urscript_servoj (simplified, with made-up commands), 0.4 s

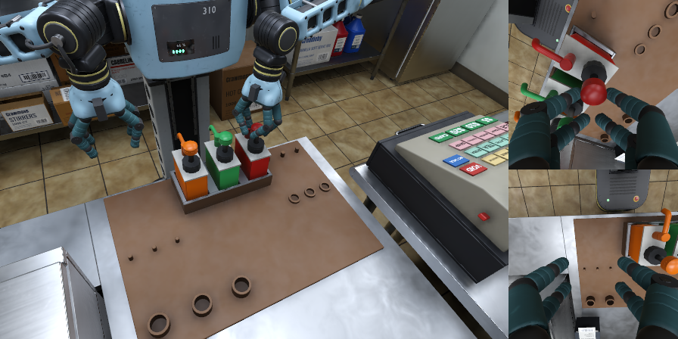R joints 98 72 -74 126 106 -107 -31, 362 -263 259, 0 0 -100, 3 100 0, 59, tips 18 -38 131, 19 38 131, -19 37 131, -19 -38 131. L joints 121 34 -107 119 -72 68 110, 389 38 210, 10 -17 -98, 87 50 1, 26, tips 19 22 131, 19 -21 131, -19 -12 129, -19 10 129. Torso joints 690. Base. Camera 862 -257 703, -55 36 -75, 46 88 9
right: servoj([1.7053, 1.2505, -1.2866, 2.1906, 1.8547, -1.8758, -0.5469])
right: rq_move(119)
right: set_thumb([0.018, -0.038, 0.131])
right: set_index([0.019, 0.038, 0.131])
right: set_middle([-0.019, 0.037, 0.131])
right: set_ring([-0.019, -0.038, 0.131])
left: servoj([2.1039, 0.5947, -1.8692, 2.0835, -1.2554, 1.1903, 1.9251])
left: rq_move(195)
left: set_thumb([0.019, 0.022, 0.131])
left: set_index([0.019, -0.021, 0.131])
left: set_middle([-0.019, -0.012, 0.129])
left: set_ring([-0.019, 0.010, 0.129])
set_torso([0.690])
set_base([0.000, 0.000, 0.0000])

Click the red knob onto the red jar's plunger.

right: servoj([1.7063, 1.2515, -1.2856, 2.1919, 1.8564, -1.8767, -0.5462])
left: servoj([2.1205, 0.5977, -1.8452, 2.0745, -1.2254, 1.2154, 1.9170])
left: rq_move(228)
left: set_thumb([0.019, 0.013, 0.129])
left: set_index([0.019, -0.007, 0.127])
left: set_middle([-0.019, -0.009, 0.127])
left: set_ring([-0.019, 0.007, 0.127])
